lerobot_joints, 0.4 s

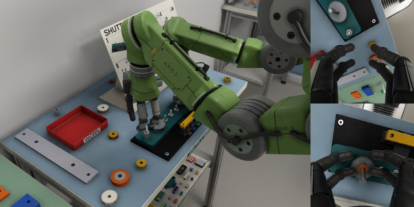R joints -12 -19 66 50 58 -146 -35, 413 -132 920, -24 -7 -97, -26 97 0, 26, tips 18 -22 131, 18 20 131, -18 21 130, -18 -22 130. L joints -10 -37 79 72 63 -151 43, 410 140 1014, 1 0 -100, -87 50 0, 30, tips 18 23 146, 18 -23 147, -18 -23 146, -18 22 146. Torso joints 821. Base. Camera 35 637 1530, 45 -67 -59, -82 -57 2
{"right_j1.pos": -11.8, "right_j2.pos": -19.1, "right_j3.pos": 66.4, "right_j4.pos": 50.0, "right_j5.pos": 57.5, "right_j6.pos": -146.0, "right_j7.pos": -34.9, "right_grip.pos": 21, "right_thumb_x.pos": 18.1, "right_thumb_y.pos": -22.1, "right_thumb_z.pos": 131.5, "right_index_x.pos": 18.4, "right_index_y.pos": 20.4, "right_index_z.pos": 131.0, "right_middle_x.pos": -18.4, "right_middle_y.pos": 21.5, "right_middle_z.pos": 130.1, "right_ring_x.pos": -18.4, "right_ring_y.pos": -21.6, "right_ring_z.pos": 130.1, "left_j1.pos": -10.2, "left_j2.pos": -36.6, "left_j3.pos": 79.0, "left_j4.pos": 72.0, "left_j5.pos": 62.8, "left_j6.pos": -151.5, "left_j7.pos": 43.1, "left_grip.pos": 24, "left_thumb_x.pos": 18.5, "left_thumb_y.pos": 23.4, "left_thumb_z.pos": 146.3, "left_index_x.pos": 18.4, "left_index_y.pos": -22.6, "left_index_z.pos": 146.8, "left_middle_x.pos": -18.4, "left_middle_y.pos": -22.9, "left_middle_z.pos": 146.4, "left_ring_x.pos": -18.4, "left_ring_y.pos": 22.4, "left_ring_z.pos": 146.1, "t1.pos": 820.9, "forward.pos": 0.0, "left.pos": 0.0, "turn_left.pos": 0.0}

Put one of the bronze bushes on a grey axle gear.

{"right_j1.pos": -11.4, "right_j2.pos": -21.7, "right_j3.pos": 72.5, "right_j4.pos": 48.4, "right_j5.pos": 60.3, "right_j6.pos": -149.6, "right_j7.pos": -32.5, "right_grip.pos": 25, "right_thumb_x.pos": 18.1, "right_thumb_y.pos": -23.1, "right_thumb_z.pos": 131.6, "right_index_x.pos": 18.4, "right_index_y.pos": 23.0, "right_index_z.pos": 131.0, "right_middle_x.pos": -18.4, "right_middle_y.pos": 25.4, "right_middle_z.pos": 131.0, "right_ring_x.pos": -18.4, "right_ring_y.pos": -24.5, "right_ring_z.pos": 131.0, "left_j1.pos": -10.2, "left_j2.pos": -36.1, "left_j3.pos": 77.7, "left_j4.pos": 72.8, "left_j5.pos": 62.6, "left_j6.pos": -151.3, "left_j7.pos": 42.9, "left_grip.pos": 24, "left_thumb_x.pos": 18.4, "left_thumb_y.pos": 23.2, "left_thumb_z.pos": 146.3, "left_index_x.pos": 18.4, "left_index_y.pos": -22.7, "left_index_z.pos": 146.8, "left_middle_x.pos": -18.4, "left_middle_y.pos": -22.4, "left_middle_z.pos": 146.4, "left_ring_x.pos": -18.4, "left_ring_y.pos": 22.1, "left_ring_z.pos": 146.1, "t1.pos": 824.3, "forward.pos": 0.0, "left.pos": 0.0, "turn_left.pos": 0.0}
